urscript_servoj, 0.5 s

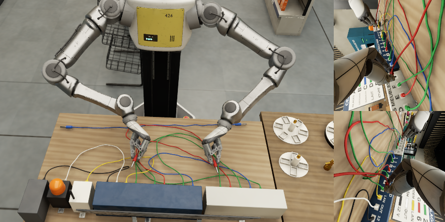R joints 55 47 -86 110 -11 -48 25, 668 -75 91, 80 -21 -56, 25 97 -1, 1, tips 16 38 135, 17 62 136, 7 49 67, -11 46 60. L joints 43 68 -76 106 -23 -19 32, 677 260 91, 81 18 -56, -22 98 0, 1, tips 16 -38 135, 18 -61 136, 7 -48 68, -11 -47 60. Torso joints 752. Base. Camera 1385 49 1246, -65 0 -76, -3 100 3
servoj([0.9643, 0.8241, -1.5085, 1.9209, -0.1989, -0.8317, 0.4293]) # right
rq_move(253) # right
set_thumb([0.016, 0.038, 0.135]) # right
set_index([0.017, 0.062, 0.136]) # right
set_middle([0.007, 0.049, 0.067]) # right
set_ring([-0.011, 0.046, 0.060]) # right
servoj([0.7568, 1.1894, -1.3267, 1.8429, -0.4034, -0.3378, 0.5517]) # left
rq_move(253) # left
set_thumb([0.016, -0.038, 0.135]) # left
set_index([0.018, -0.061, 0.136]) # left
set_middle([0.007, -0.048, 0.068]) # left
set_ring([-0.011, -0.047, 0.060]) # left
set_torso([0.752])
set_base([0.000, 0.000, 0.0000])

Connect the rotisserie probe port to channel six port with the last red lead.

servoj([1.0253, 0.7433, -1.5084, 1.6543, -0.1760, -0.4330, 0.3654]) # right
rq_move(255) # right
set_thumb([0.020, 0.070, 0.122]) # right
set_index([0.023, 0.032, 0.122]) # right
set_middle([0.007, 0.048, 0.067]) # right
servoj([0.7564, 1.0777, -1.2287, 1.5678, -0.4317, 0.0571, 0.4594]) # left
rq_move(255) # left
set_thumb([0.020, -0.066, 0.124]) # left
set_index([0.023, -0.033, 0.123]) # left
set_ring([-0.011, -0.046, 0.060]) # left
set_torso([0.753])
set_base([0.000, 0.000, -0.0001])
